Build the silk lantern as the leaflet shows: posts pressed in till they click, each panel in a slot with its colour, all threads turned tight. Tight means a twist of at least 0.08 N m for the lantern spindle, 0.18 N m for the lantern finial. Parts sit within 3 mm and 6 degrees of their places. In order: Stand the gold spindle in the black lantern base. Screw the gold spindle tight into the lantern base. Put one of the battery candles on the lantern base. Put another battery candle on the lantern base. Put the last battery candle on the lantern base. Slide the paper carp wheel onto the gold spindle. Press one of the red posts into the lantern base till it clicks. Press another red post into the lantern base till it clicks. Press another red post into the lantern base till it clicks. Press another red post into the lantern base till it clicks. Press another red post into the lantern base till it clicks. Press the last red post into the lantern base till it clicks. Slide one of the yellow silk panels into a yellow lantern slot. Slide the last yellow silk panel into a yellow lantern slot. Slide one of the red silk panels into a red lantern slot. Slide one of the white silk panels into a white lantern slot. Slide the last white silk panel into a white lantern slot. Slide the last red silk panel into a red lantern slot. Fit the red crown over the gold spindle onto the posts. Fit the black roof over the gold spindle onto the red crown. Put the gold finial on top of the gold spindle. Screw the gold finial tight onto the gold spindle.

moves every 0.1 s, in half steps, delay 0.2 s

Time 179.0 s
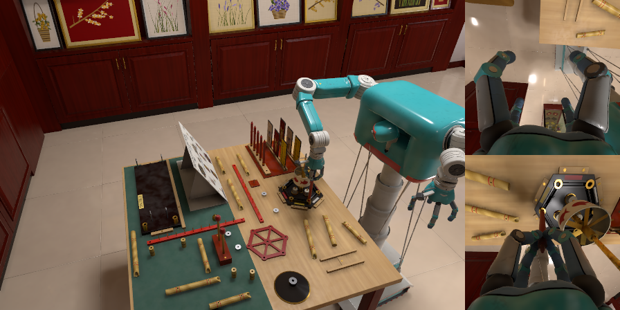C536 R589749544500600501546499589006t500491622i509500622m500511622r489500622e581672612 L663707448500600500409500541106t500560623i559500623m500440624r440500623e734653433

R499512503
R499504503
R501500502
R501496502
R501492502
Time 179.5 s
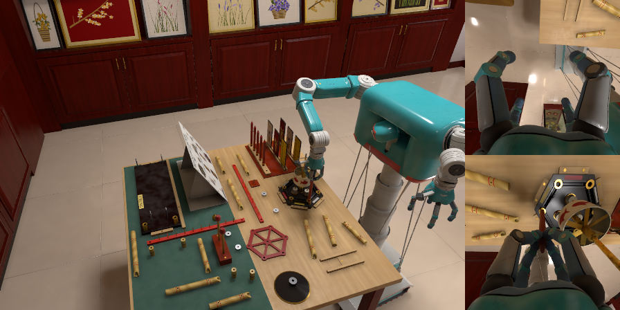C536 R589749544500600501546499589006t500491622i509500622m500510622r489500622e581672612 L662707448500600500409500541106t500560623i559500623m500440624r440500623e734653433

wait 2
R500494500t500515491i478500486m500478486r522500486
R500496500t500499500i499500500m500499500r501500500
R500498500t500498500i501500500m500501500r499500500
Rt500498499i502500499m500502499r498500499
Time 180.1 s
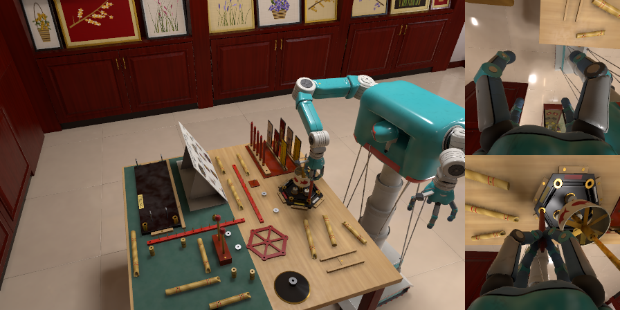C536 R589749544500600501546499589007t500490622i509500623m500511623r489500622e581672612 L662707448500600500409500541106t500560623i559500623m500440624r440500623e734653433

Rt500497499i503500499m500503499r497500499
R501496502t500495500i507500499m500505499r495500499
R501478502t500495501i507500500m500505500r494500500
R501456502t500496501i505500501r497500501
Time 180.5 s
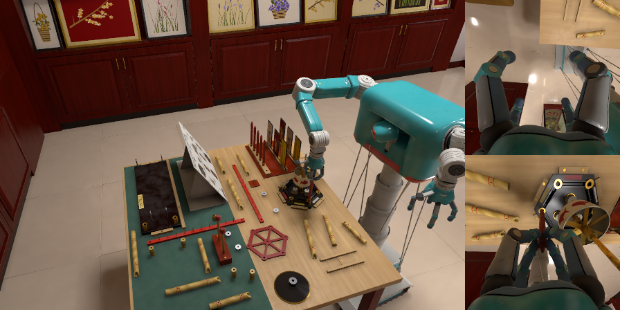C536 R589749544500600501546499589013t500487622i512500623m500514623r486500623e581672612 L662707448500600500409500541106t500560623i559500623m500440624r440500623e734653433

R498426501500502500500
R487406504500506500500t500496501i504500501m500504501r497500501
R451418516500520500500t500496500i503500500
R415444530500536500500t500497500
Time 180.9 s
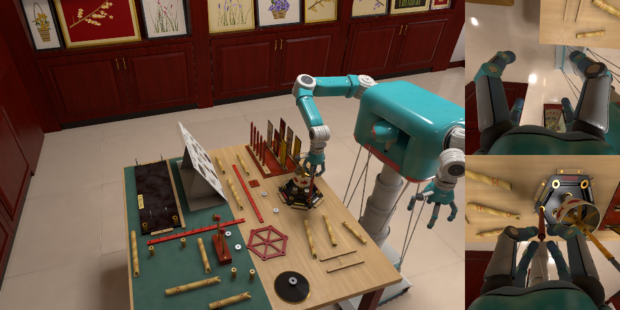C536 R588737544500600501547499588024t500482623i519500623m500519623r481500623e582664615 L662707448500600500409500541106t500560623i559500623m500440624r440500623e734653433

R402476553500550500500m500501500
R406496575500558500500
R420506596500562500500
R432508608500562500500
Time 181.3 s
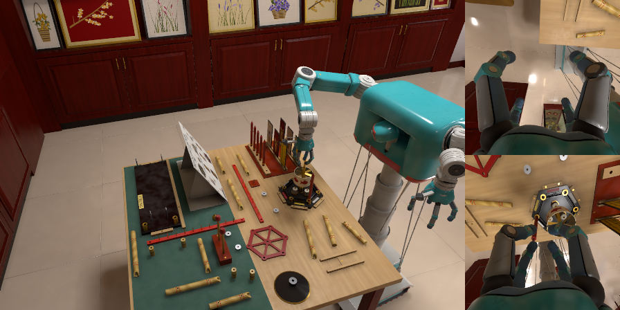C536 R570728553500600501571499571030t500478623i521500623m500522623r479500623e581662625 L662707448500600500409500541106t500560623i559500623m500440624r440500623e734653433

R445512615500562500500e506496589
R450510617501562502500e511494587
R452510619501562502500e517496585
R452512619500562500500
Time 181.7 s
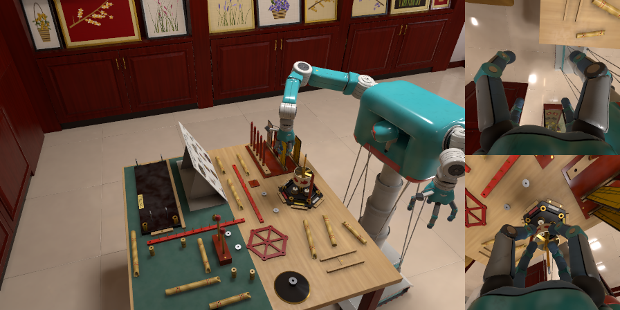C536 R555730576501600500595499531030t500478623i521500623m500522623r479500624e582662645 L662707448500600500409500541106t500560623i559500623m500440624r440500623e734653433

R454510616500562500500
R454512616500562500500
R457516607500556500500
R465522591500546500500
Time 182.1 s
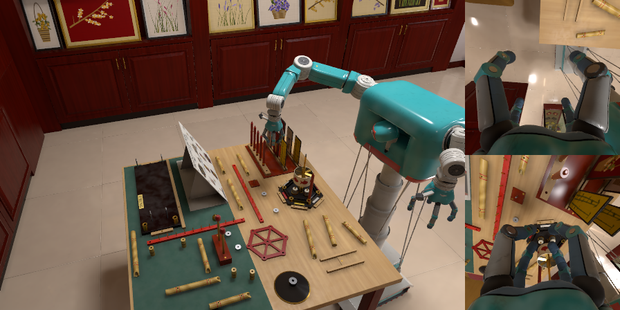C536 R546733598501600500599499490030t500478623i521500623m500522623r479500624e585662657 L662707448500600500409500541106t500560623i559500623m500440624r440500623e734653433

R481524552500528500500
R495524518
R500514500
hold
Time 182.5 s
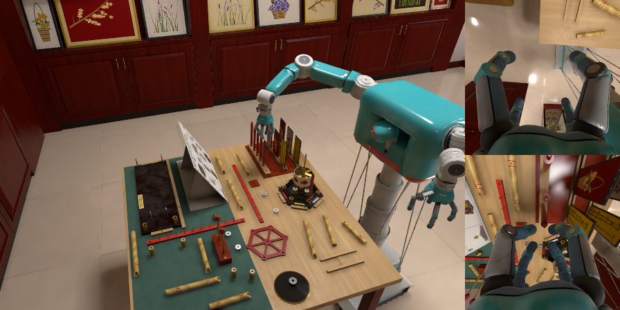C536 R538739617501600499590499457030t500478623i521500623m500522623r479500624e588665666 L662707448500600500409500541106t500560623i559500623m500440624r440500623e734653433

hold
hold
hold
R503516503
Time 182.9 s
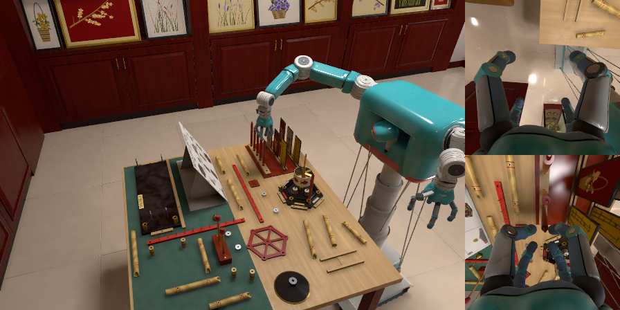C536 R538740617501600499590499457030t500478623i521500623m500522623r479500624e588665666 L662707448500600500409500541106t500560623i559500623m500440624r440500623e734653433

R506534504
R504542505
R501540502
R500532500
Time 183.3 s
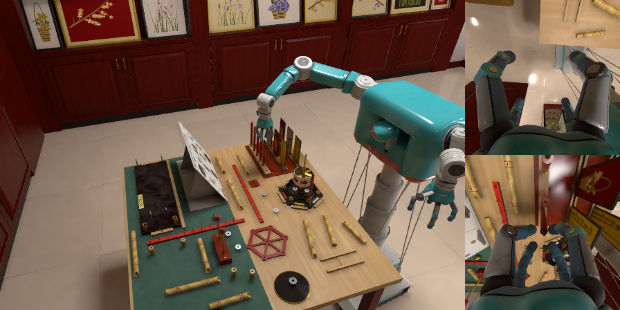C536 R539744617501600499590499457030t500478623i521500623m500522623r479500624e588667666 L662707448500600500409500541106t500560623i559500623m500440624r440500623e734653433

R502520499
hold
hold
Rt500504500i496500500m500495500r505500500
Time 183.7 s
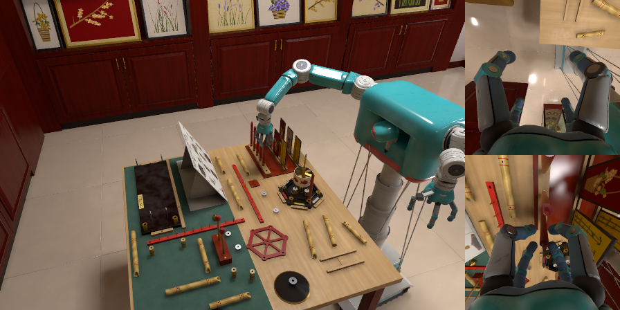C536 R539752617501600499590499457030t500478623i521500623m500522623r479500624e587671665 L662707448500600500409500541106t500560623i559500623m500440624r440500623e734653433

Rt500505500i495500500r506500500
Rt500505500i495500500m500494500r506500500
Rt500505500i495500500m500494500r506500500
Rt500505500i495500500m500494500r506500500
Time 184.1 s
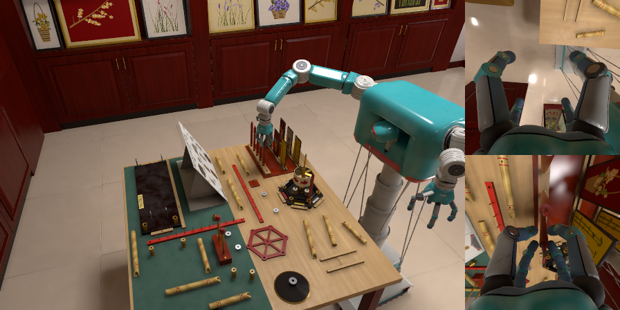C536 R539751617501600499590499457021t500483623i517500623m500517623r483500624e587671665 L662707448500600500409500541106t500560623i559500623m500440624r440500623e734653433

Rt500505500i495500500m500494500r506500500
Rt500505500i495500500m500494499r507500499
Rt500502500i494500500m500498499r507500499
Rt500511494i484500491m500483490r517500490
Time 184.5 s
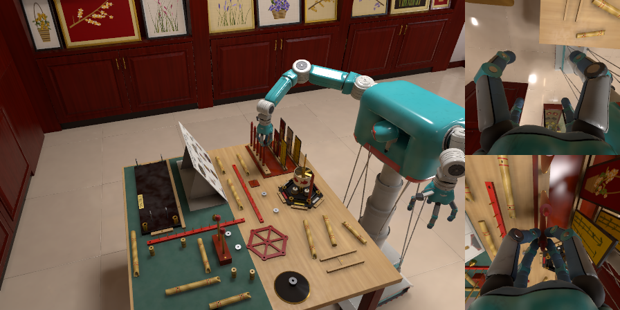C536 R538751617501600499590499457011t500488624i513500624m500512624r489500624e587671665 L662707448500600500409500541106t500560623i559500623m500440624r440500623e734653433

Rt500521485i470500476m500469476r531500475
Rt500528477i462500462m500461463r539500461
Ri463500464m500462464
Rt500526479m500463465r537500463
Ri464500465
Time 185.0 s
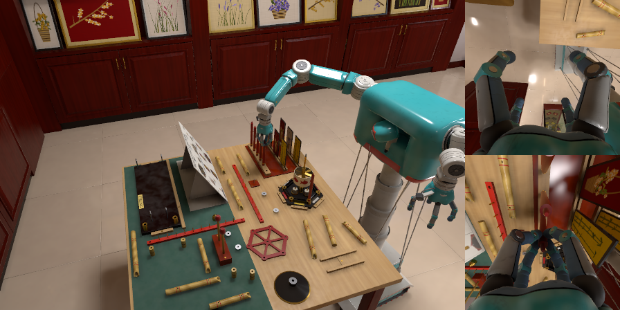C536 R539751617501600499590499457007t500490622i511500623m500510623r491500623e587671665 L662707448500600500409500541106t500560623i559500623m500440624r440500623e734653433

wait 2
R503486501
R503470501
R511452494501492502500e506472504
R525444486502480499500e508466504
R557458467502454499500
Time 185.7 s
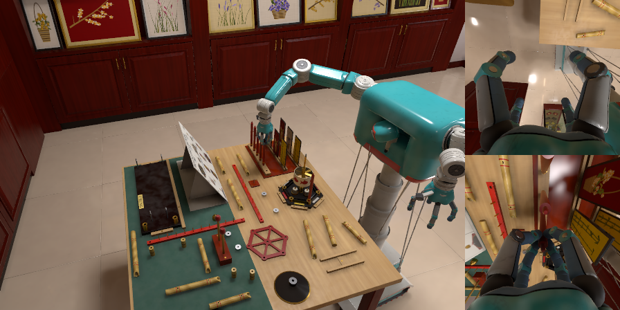C536 R539749617501600499590499457007t500490622i511500623m500510623r491500623e587669665 L662707448500600500409500541106t500560623i559500623m500440624r440500623e734653433

R589482450500428500500
R604492443500416500500
R605494441500416500500
R604492439500416500500
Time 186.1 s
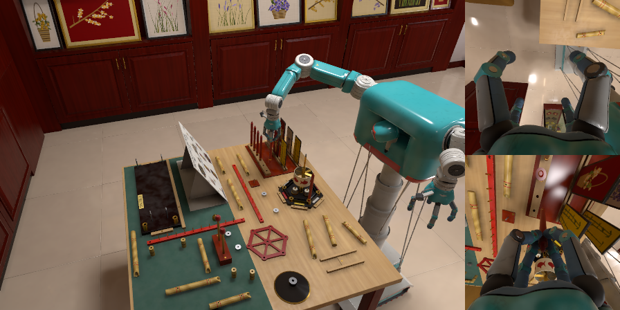C536 R553741609500600500600500497007t500490622i511500623m500510623r491500623e590663667 L662707448500600500409500541106t500560623i559500623m500440624r440500623e734653433

R604492439499416498500e489490474
R603494441499416498500
R602494439500414500500
R598494432502414499500
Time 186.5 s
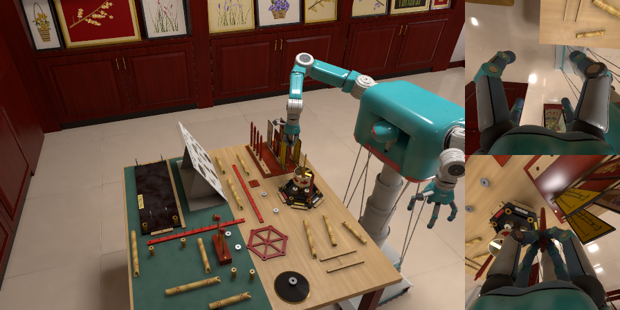C536 R576740596500600500582500557007t500490622i511500623m500510623r491500623e587661662 L662707448500600500409500541106t500560623i559500623m500440624r440500623e734653433

R589494425502416499500
R577494412499418498500e475500399
R561496402499422498500
R539500399500430500500
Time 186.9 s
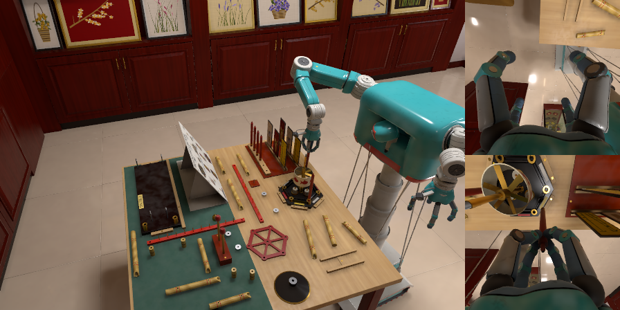C536 R596739581499600501531499595007t500490622i511500623m500510623r491500623e582662645 L662707448500600500409500541106t500560623i559500623m500440624r440500623e734653433

R520504407500444500500
R509512443500466500500
R504516480
R502510499
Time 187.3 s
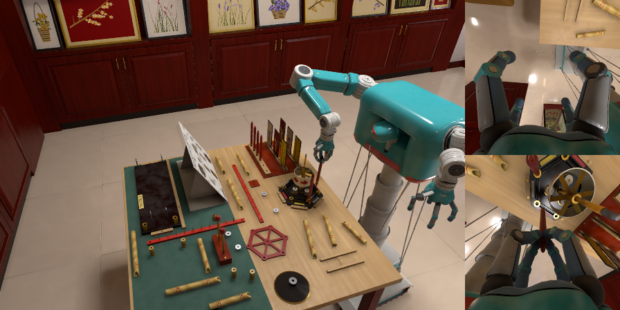C536 R603740560499600501484499599007t500490622i511500623m500510623r491500623e580665624 L662707448500600500409500541106t500560623i559500623m500440624r440500623e734653433

R501502502
hold
hold
hold
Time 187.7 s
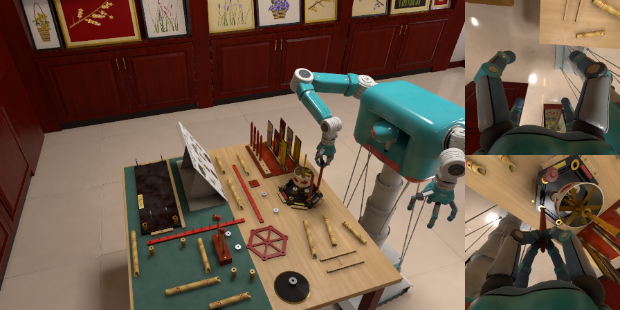C536 R603742560499600501482499598007t500490622i511500623m500510623r491500623e580666624 L662707448500600500409500541106t500560623i559500623m500440624r440500623e734653433

hold
hold
R504506499501500496500
R504512501502500493500
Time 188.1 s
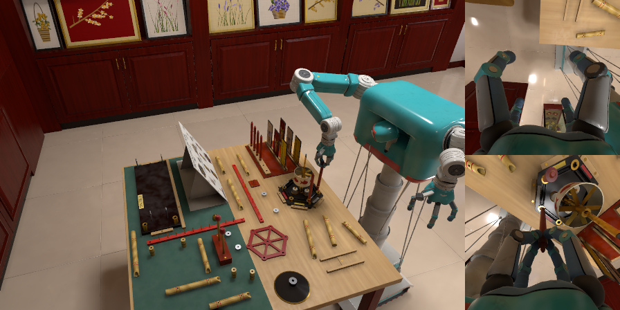C536 R603742560499600501482499598007t500490622i511500623m500510623r491500623e580666624 L662707448500600500409500541106t500560623i559500623m500440624r440500623e734653433

R503512501
R503510501
R503514501
R501516502
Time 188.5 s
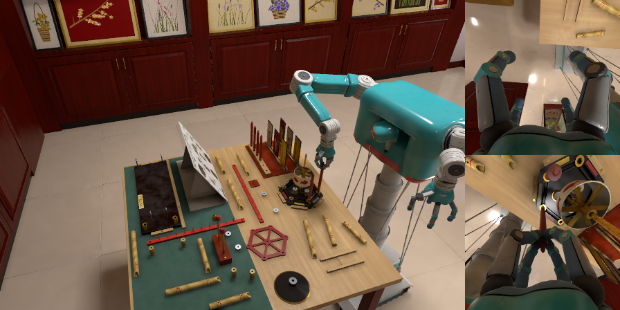C536 R604745559502600502482499598007t500490622i511500623m500510623r491500623e580668624 L662707448500600500409500541106t500560623i559500623m500440624r440500623e734653433

R500510500
Rt500525480i463501465m500463466r537501463
hold
hold
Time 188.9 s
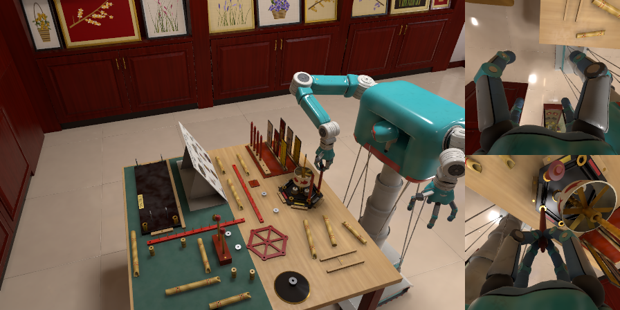C536 R604748560502600502482499598007t500490622i511500623m500510623r491500623e580670623 L662707448500600500409500541106t500560623i559500623m500440624r440500623e734653433

R501504502
R501512502
R502514499
R503514501
R501518502
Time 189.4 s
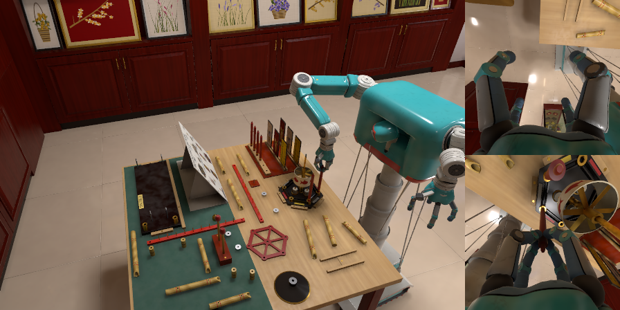C536 R604749559502600501482499598007t500490622i511500623m500510623r491500623e580671623 L662707448500600500409500541106t500560623i559500623m500440624r440500623e734653433

R501522504
Ri464500466m500463465r537500464
hold
hold
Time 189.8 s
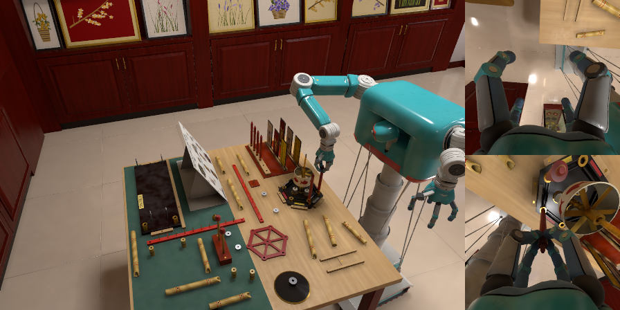C536 R604750559502600501482499598006t500490622i511500622m500510622r491500623e580671623 L663707448500600500409500541106t500560623i559500623m500440624r440500623e734653433

R499514503
R499506503
R501500502
R501496502
R501494502
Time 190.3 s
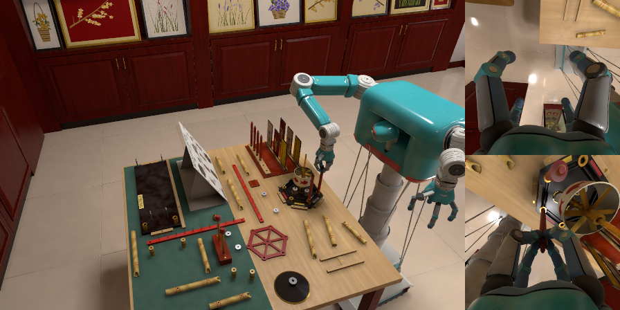C536 R604749559502600501482499598006t500490622i511500622m500510622r491500623e580671623 L663707448500600500409500541106t500560623i559500623m500440624r440500623e734653433

Re501490497
R500492500
hold
hold
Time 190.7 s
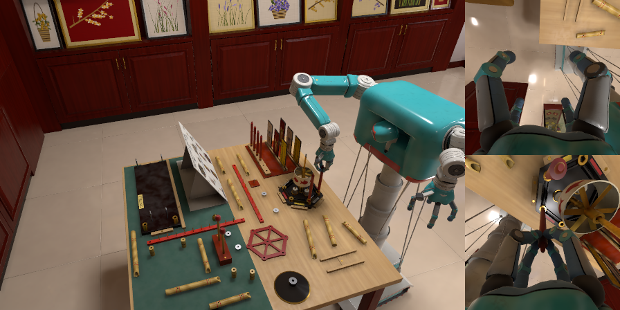C536 R604749560502600502482499598007t500490622i511500622m500510622r491500623e580670623 L662707448500600500409500541106t500560623i559500623m500440624r440500623e734653433

hold
R500496500t500514491i478500486m500478486r522500485
R500498500t500501500i499500500m500499500r501500500
Rt500499500i501500500m500501500r499500500
R500500500t500498500i502500500m500502500r498500500
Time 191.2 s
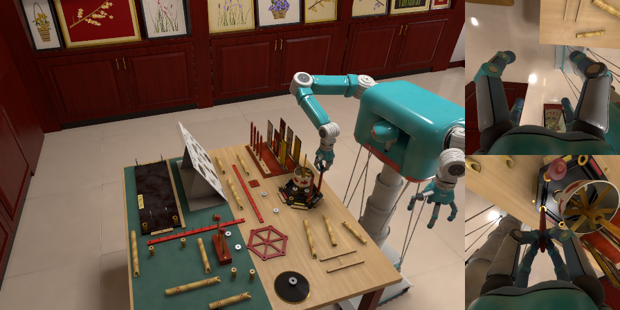C536 R604749560502600502482499598008t500490622i511500623m500510623r490500623e580670623 L662707448500600500409500541106t500560623i559500623m500440624r440500623e734653433

Rt500497499i503500499m500503499r498500499
R502496499t500494500i505500500m500505499r493500499
R503478501i505500500m500506499r493500499
R503454501m500504501
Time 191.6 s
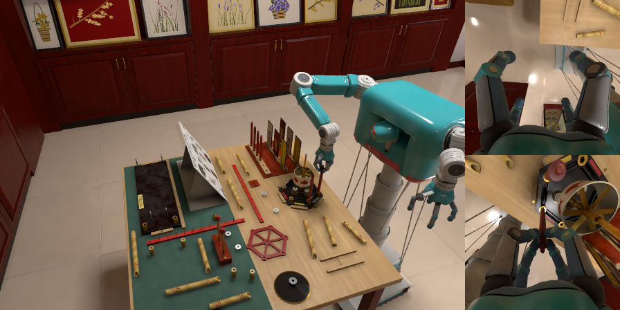C536 R604749559502600502482499598016t500485622i515500622m500514623r486500623e580670623 L662707448500600500409500541106t500560623i559500623m500440624r440500623e734653433

R499422503t500499501m500502501r498500501
R494400508500502500500t500496501i504500501m500504501r497500501
R476400529500508500500i504500500
R453418551500516500500i503500500r498500500
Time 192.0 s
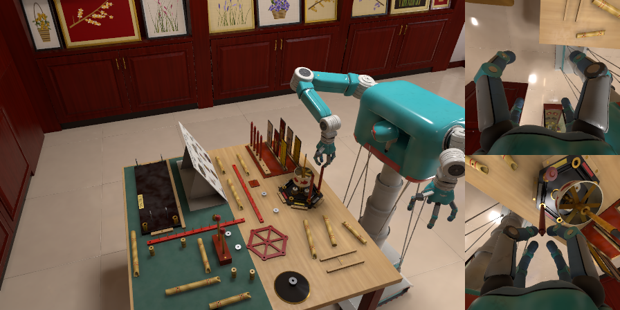C536 R603734560502600502482499598025t500481623i519500623m500519623r480500623e581661626 L662707448500600500409500541106t500560623i559500623m500440624r440500623e734653433

R432456570500522500500
R420492583500526500500
R415510589501526502500e517506591
R417516588501526502500e520506582
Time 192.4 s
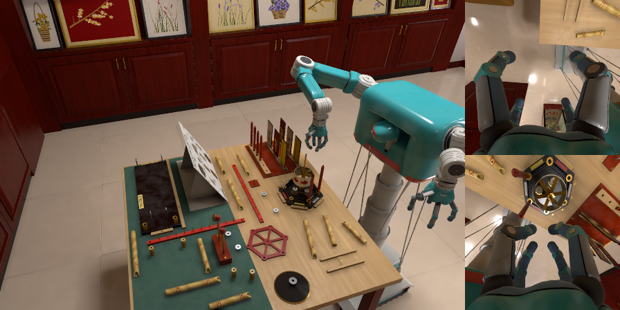C536 R592724572502600501495499600030t500478623i521500623m500522623r479500623e582656639 L662707448500600500409500541106t500560623i559500623m500440624r440500623e734653433

R418516585501526502500e521508571
R417516588501528502500
R417516588501528502500
R417516588500526500500
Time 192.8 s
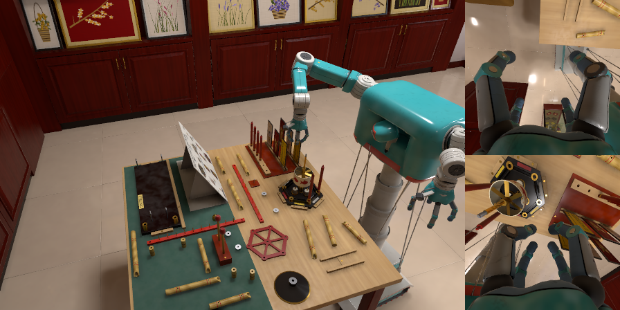C536 R571728593501600500518499598030t500478623i522500623m500522623r479500623e588658661 L662707448500600500409500541106t500560623i559500623m500440624r440500623e734653433

R416516586500526500500
R416516586501526502500
R416516586501526502500
R420516585501526502500
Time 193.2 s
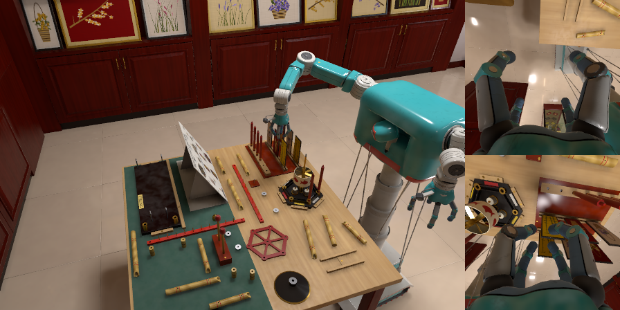C536 R552732611501600500537499593030t500478623i522500623m500522623r479500623e591662670 L662707448500600500409500541106t500560623i559500623m500440624r440500623e734653433

R428522576501524502500e499512503
R440528562501520502500
R467526536501512502500
R491522511
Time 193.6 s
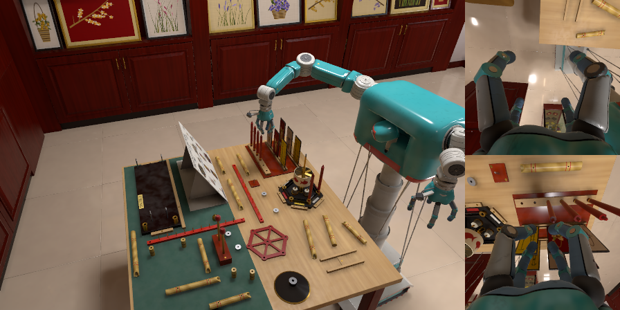C536 R538736626501600500552499586030t500478623i522500623m500522623r479500623e592664672 L662707448500600500409500541106t500560623i559500623m500440624r440500623e734653433

R501512502
hold
hold
hold
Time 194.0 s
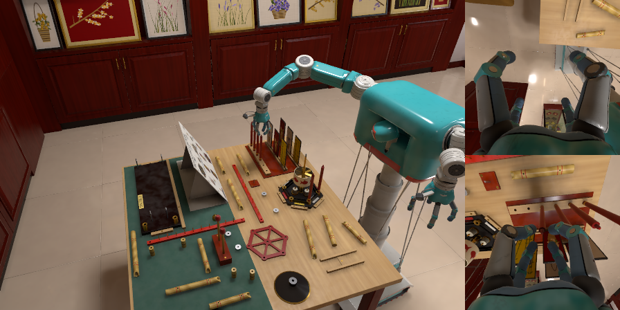C536 R535741629500600500555500584030t500478623i522500623m500522623r479500623e591667671 L662707448500600500409500541106t500560623i559500623m500440624r440500623e734653433

hold
R504514499
R504532499
R502542499
R501540502
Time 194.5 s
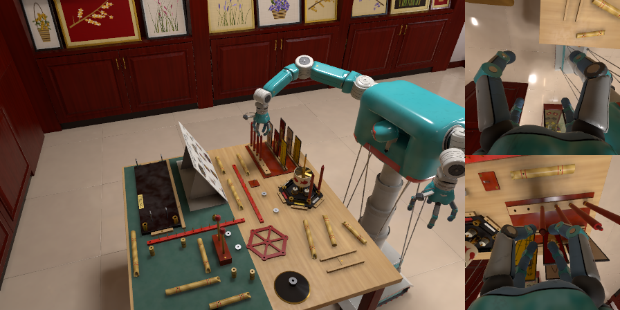C536 R535744629500600500555500584030t500478623i522500623m500522623r479500623e590668671 L662707448500600500409500541106t500560623i559500623m500440624r440500623e734653433

R503530501
R502518499
hold
R503500501
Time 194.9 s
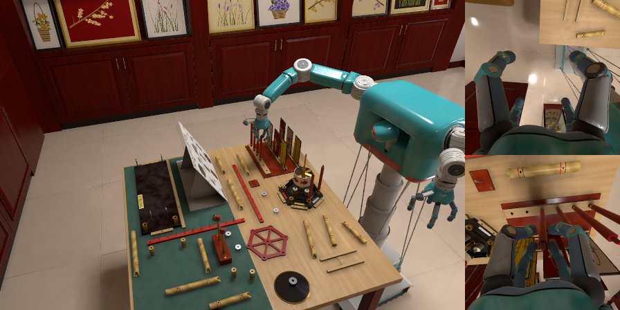C536 R535751629500600500555500584030t500478623i522500623m500522623r479500623e590671670 L662707448500600500409500541106t500560623i559500623m500440624r440500623e734653433

Rt500505500i496500500m500495500r505500500
Rt500506500m500494500r506500500
Rt500506500i495500500
Rt500506499i495500500m500494499r506500499
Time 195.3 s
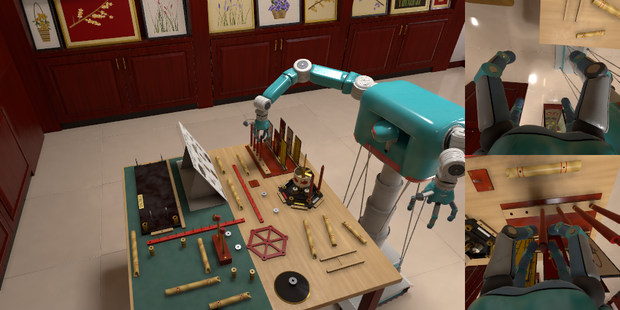C536 R535752629500600500555500584024t500482623i519500623m500519624r482500624e589672670 L662707448500600500409500541106t500560623i559500623m500440624r440500623e734653433

Rt500506500i495500500m500494500r506500500
Rt500505500i495500500m500495500r505500500
Rt500505500i495500500m500495500r505500500
Rt500500499i495500500m500499499r501500499
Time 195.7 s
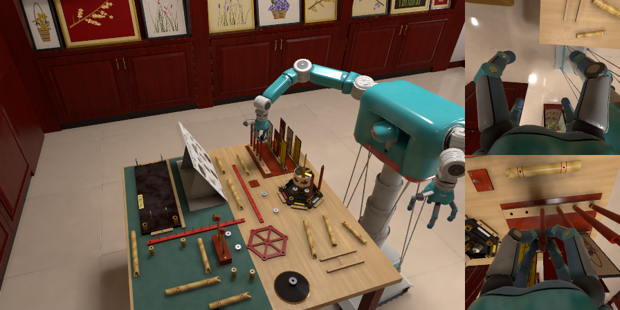C536 R535752629500600500555500584012t500488624i514500623m500513624r487500624e589672670 L662707448500600500409500541106t500560623i559500623m500440624r440500623e734653433

Rt500502499i499500500m500497499r503500499
Rt500513493i483500490m500481489r519500489
Rt500523485i471500477m500468476r532500476
Ri471500477
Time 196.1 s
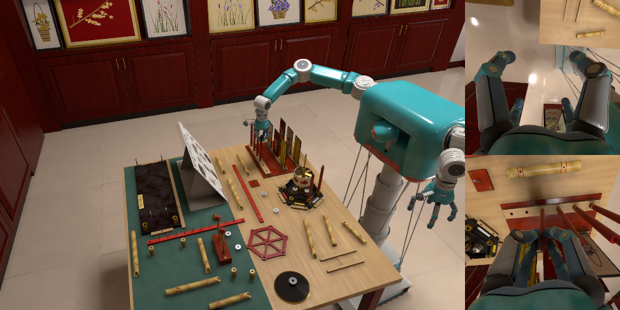C536 R535752629500600500555500584011t500489623i512500624m500513624r488500624e589672670 L662707448500600500409500541106t500560623i559500623m500440624r440500623e734653433

Ri472500478r529500477
Ri472500479
Rr529500478
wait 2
R500484500
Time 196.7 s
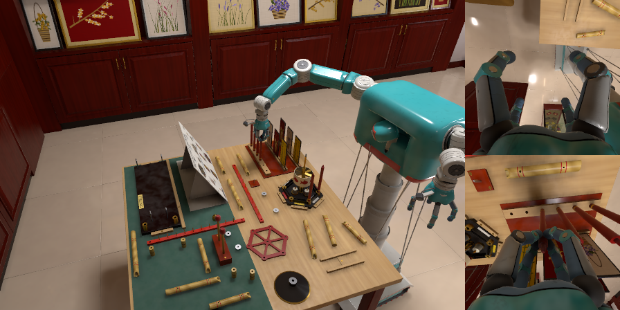C536 R535752629500600500555500584007t500491623i511500622m500511623r490500623e589672670 L662707448500600500409500541106t500560623i559500623m500440624r440500623e734653433

R501468497
R508452485
R517446463
R531460427
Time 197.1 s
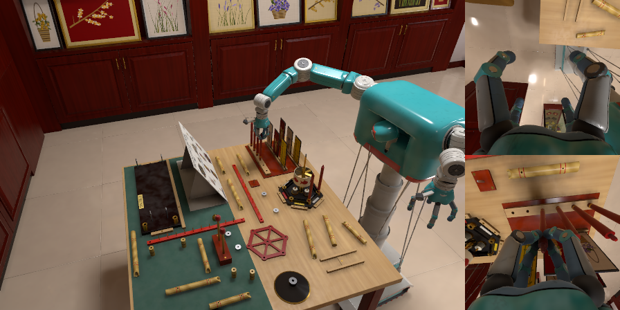C536 R536746628500600500555500584007t500491623i511500622m500511623r490500623e590669670 L662707448500600500409500541106t500560623i559500623m500440624r440500623e734653433

R542482396e480488458
R546492382e473494444
R548494381e473496437
R550494383
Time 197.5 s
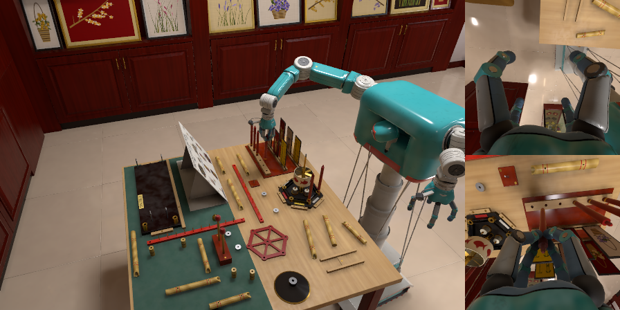C536 R544741608500600500555500584007t500491623i511500622m500511623r490500623e587666663 L662707448500600500409500541106t500560623i559500623m500440624r440500623e734653433

R550494383
R548492381
R548494381
R548494381
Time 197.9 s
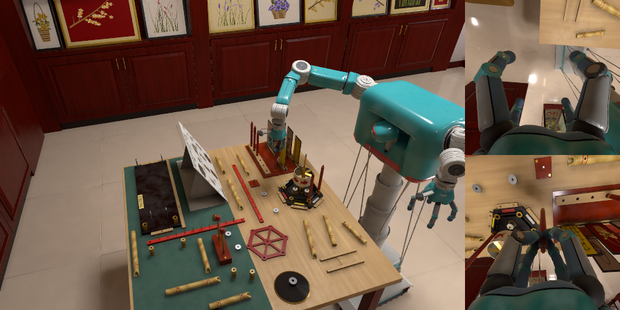C536 R554740582500600501555499584007t500491623i511500622m500511623r490500623e581667646 L662707448500600500409500541106t500560623i559500623m500440624r440500623e734653433

R548492383
R548496388e501500399
R543500398
R528510436
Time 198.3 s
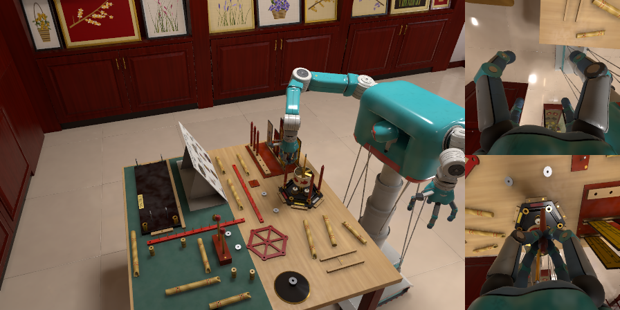C536 R565740557501600501555499584007t500491623i511500622m500511623r490500623e580667625 L662707448500600500409500541106t500560623i559500623m500440624r440500623e734653433

R512516477
R502512499
hold
hold
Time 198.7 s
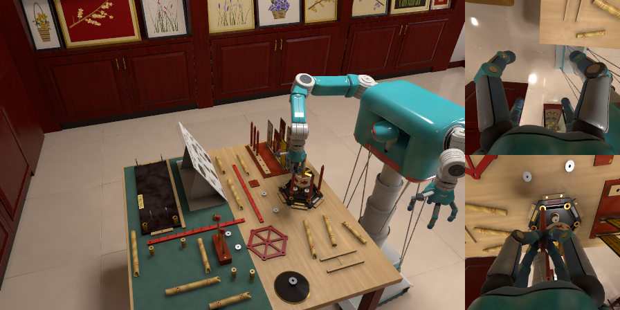C536 R568743548501600501555499584007t500491623i511500622m500511623r490500623e581669617 L662707448500600500409500541106t500560623i559500623m500440624r440500623e734653433

hold
hold
hold
hold
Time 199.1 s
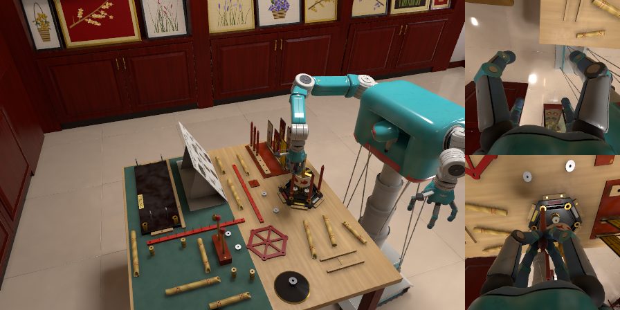C536 R568743548500600500555499584007t500491623i511500622m500511623r490500623e581669617 L662707448500600500409500541106t500560623i559500623m500440624r440500623e734653433

R503506501
R503514503501500497500
R503514503
R501510502
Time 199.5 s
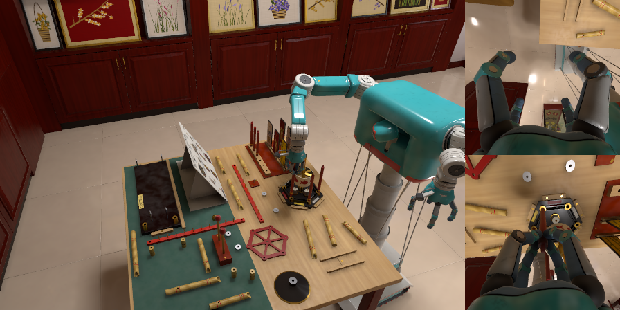C536 R568744548501600501555499584007t500491623i511500622m500511623r490500623e580671617 L662707448500600500409500541106t500560623i559500623m500440624r440500623e734653433

R501512502
R503516501
R503510501
hold
